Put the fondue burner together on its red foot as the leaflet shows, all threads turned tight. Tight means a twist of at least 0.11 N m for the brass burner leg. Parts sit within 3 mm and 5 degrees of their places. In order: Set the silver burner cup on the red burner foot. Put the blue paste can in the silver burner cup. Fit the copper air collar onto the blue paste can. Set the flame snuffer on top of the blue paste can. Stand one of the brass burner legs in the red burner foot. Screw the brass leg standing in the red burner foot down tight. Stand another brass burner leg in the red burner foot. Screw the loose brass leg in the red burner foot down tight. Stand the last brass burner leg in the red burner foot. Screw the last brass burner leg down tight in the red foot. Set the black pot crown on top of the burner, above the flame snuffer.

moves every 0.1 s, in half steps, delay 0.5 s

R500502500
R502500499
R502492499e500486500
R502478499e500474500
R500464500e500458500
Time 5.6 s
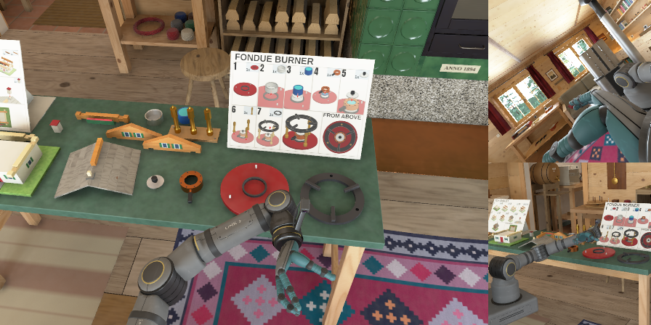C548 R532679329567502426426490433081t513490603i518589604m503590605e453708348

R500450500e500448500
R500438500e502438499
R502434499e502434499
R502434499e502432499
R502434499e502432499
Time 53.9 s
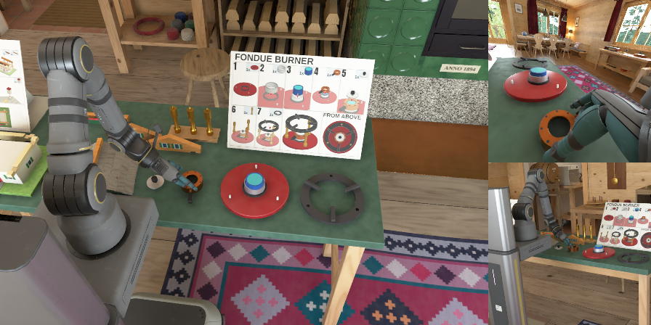C548 R456723436549581531554500416057t513491604i513585605m505536562e415612421

Rt500505501i500498500
Rt500511501i500492500
Rt500513501i500490500
Rt500509500
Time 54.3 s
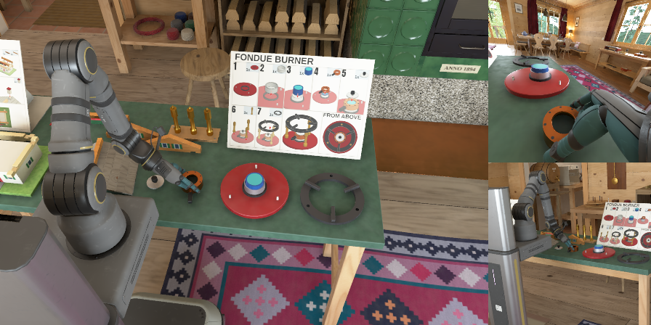C548 R457726437550581531554500416057t513491604i513585605m505536562e415615424

Rt500502500i500500501
Rt500510501i500492502m500500498
Rt501518500i501482501m500500497
Rt501518500i501481500
Rt501519500i501481500m500500497
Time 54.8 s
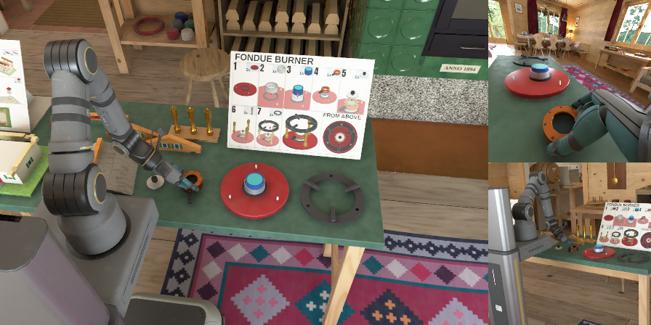C548 R457726437550581531554500416043t513501605i513577606m505536562e415615424

Rt501519499
Rm500500497
hold
hold
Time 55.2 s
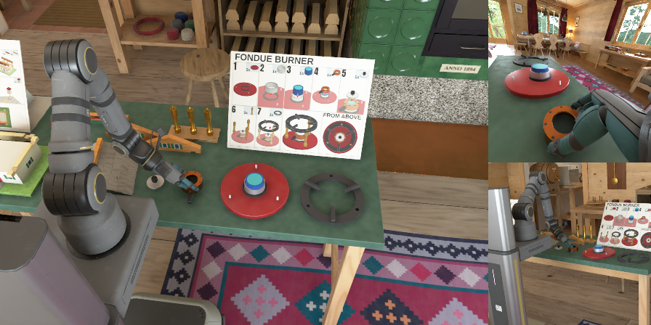C548 R457726437550581531554500416042t513502605i513576607m505536560e415615424

R504480499m500500498
R510456498500502500500
R530428496500504500500
R556414493500508500500m500501498
R589418487500508500500
R617432484500508500500
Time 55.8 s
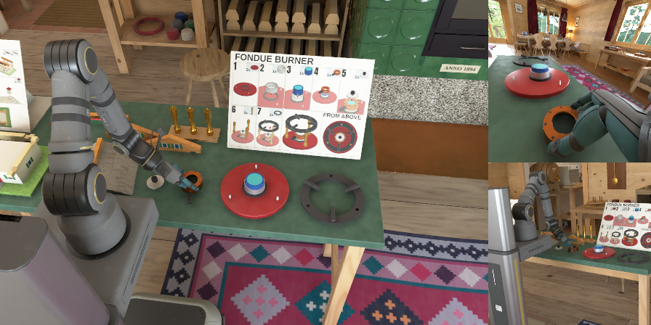C548 R457726437550581531554500416041t513502605i513576607m505536556e415615424

R635448480500508500500
R645460480500508500500
R646472478500508498500
R643484479500508498500
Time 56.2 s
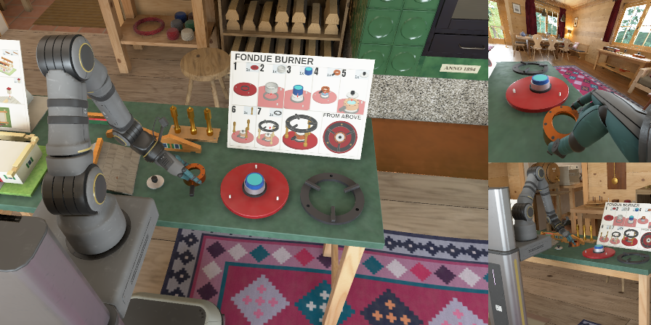C548 R462715436550581530552500415042t513502605i513576607m505537554e417608417

R627500482500506498500
R605514484500506500500
R575526490500506500500
R546532493
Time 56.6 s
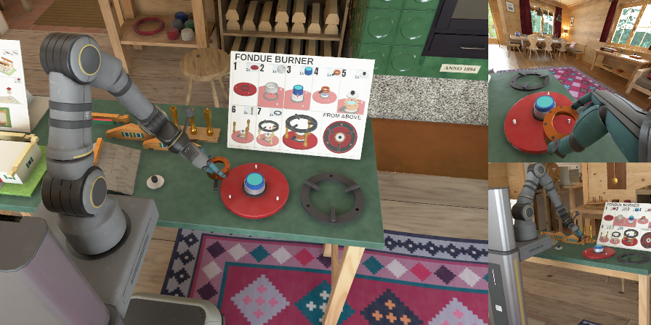C548 R482707433551581528548500412042t513502605i513576607m505537553e424603410

R524526497
hold
hold
hold
